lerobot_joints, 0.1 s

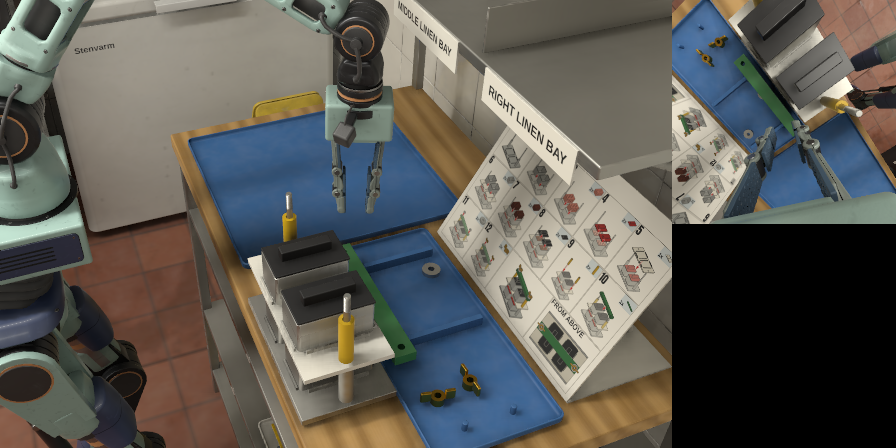R joints 10 30 -20 92 11 61 79, 499 -218 208, -1 1 -100, -93 38 1, 30. Torso joints 421. Base. Camera 101 -1122 970, 29 72 -64, 93 -37 0
{"j1.pos": 10.0, "j2.pos": 29.8, "j3.pos": -20.4, "j4.pos": 92.0, "j5.pos": 11.4, "j6.pos": 61.0, "j7.pos": 78.8, "grip.pos": 22, "t1.pos": 421.3, "forward.pos": 0.0, "left.pos": 0.0, "turn_left.pos": 0.0}

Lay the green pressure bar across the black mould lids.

{"j1.pos": 14.1, "j2.pos": 37.6, "j3.pos": -16.8, "j4.pos": 88.2, "j5.pos": 11.6, "j6.pos": 56.9, "j7.pos": 66.1, "grip.pos": 22, "t1.pos": 421.3, "forward.pos": -0.1, "left.pos": -0.1, "turn_left.pos": 0.0}
